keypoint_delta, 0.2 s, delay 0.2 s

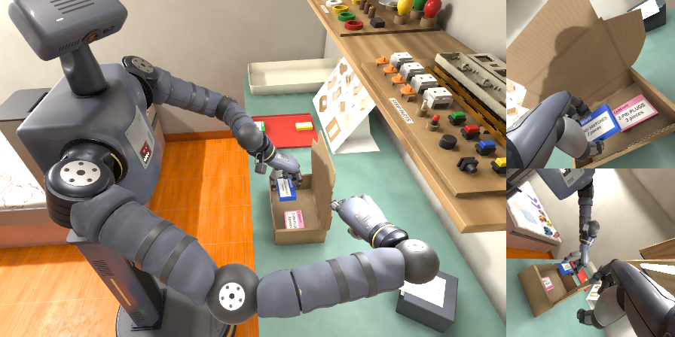R 189 595 458, 1 81 58, -53 -49 69, 32, tips 15 14 125, 15 80 126, 6 44 74, -10 40 66, -22 39 59. L 74 705 675, 0 100 1, -100 0 -9, 31, tips 15 -15 124, 15 -76 126, 6 -45 63, -10 -43 56, -22 -42 51. Base. Camera 1664, -3 68 74, 100 4 0

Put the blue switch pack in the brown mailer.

R500500500497497503502502497t500501500i500500500m500500499r500500500l501500499 L522509426517500503486499497t501489499i501513498m500500500r500500500l501500501 B500500500
